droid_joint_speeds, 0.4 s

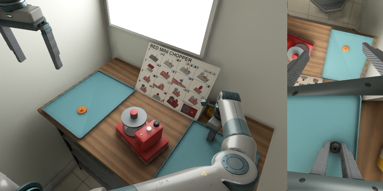R joints 103 65 -116 69 -80 79 -59, 614 -637 21, 0 0 -100, 87 -49 0, 25. L joints 135 15 -84 89 -45 105 -97, 435 0 461, 0 0 -100, 0 100 0, 128. Torso joints 654. Camera 48 -456 803, 68 19 -71, 27 -96 0

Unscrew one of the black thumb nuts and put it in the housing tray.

[0.01, 0.00, 0.00, 0.01, 0.00, 0.00, 0.01, 0.72, 0.00, 0.00, 0.00, 0.00, 0.00, 0.00, 0.00, 0.00, 0.000]
